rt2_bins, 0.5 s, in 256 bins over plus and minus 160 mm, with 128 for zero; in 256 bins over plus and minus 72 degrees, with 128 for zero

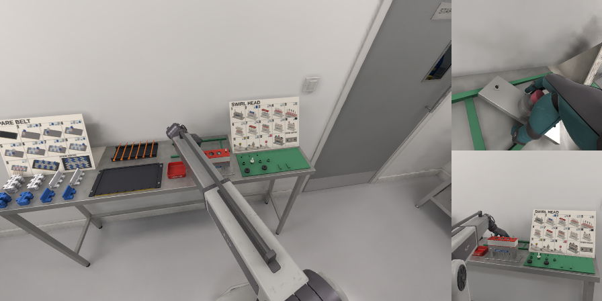R 907 174 23, 11 8 -99, 53 -85 -2, 73, tips 15 4 122, 24 94 122, 6 92 123, -9 30 74, -18 32 66. Base. Head -12 43. Camera 36 155 786, 72 -15 -68, -21 -98 0

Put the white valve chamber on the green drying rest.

0 118 121 181 128 128 133 45 128 126 128 128 128 128 128 130 128 128 129 130 128 129 130 128 128 128 128 128
